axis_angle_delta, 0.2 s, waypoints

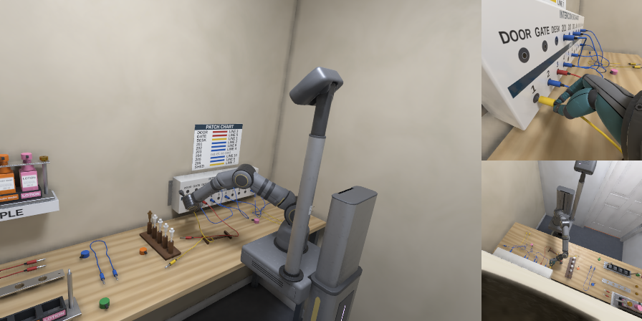R 622 136 100, 70 -1 -71, -1 -100 0, 0, tips 11 34 104, 14 44 105, 5 37 56. Base. Camera -510 926 777, 69 -68 -26, -68 -73 11

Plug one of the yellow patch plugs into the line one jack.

position: 1.7 0.0 0.2; rotation: 0.04 -0.73 0.68 0.4; gripper: 0.1; thumb: 0.4 1.6 -0.7; index: 0.3 -1.7 -0.8; middle: 0.0 0.0 -0.1
base: 0.0 0.0 0.0
